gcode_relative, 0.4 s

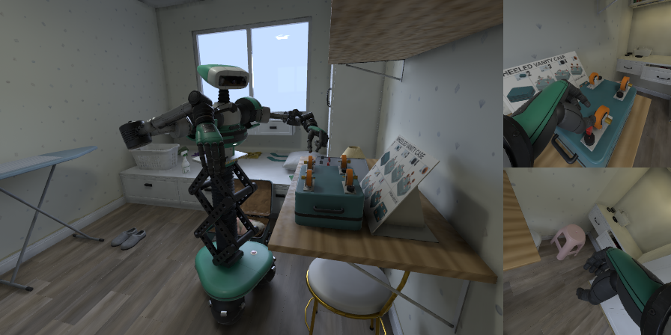R 423 -490 1116, 1 1 -100, 82 -57 0, 42, tips 15 18 125, 21 75 125, 4 76 125, -12 76 122, -28 78 109. L 539 1 1077, 7 -63 -78, -93 24 -28, 10, tips 15 -29 124, 15 -64 125, 6 -43 74, -10 -40 66, -21 -39 60. Base. Camera 926 -1003 1336, -56 77 -30, 81 58 -4

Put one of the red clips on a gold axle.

T1 G91 G1 X0.0 Y0.0 Z0.0 A0.0 B0.0 C0.0 S42.1
T2 G91 G1 X-4.6 Y7.7 Z-6.4 A-9.5 B4.1 C12.4 S10.1
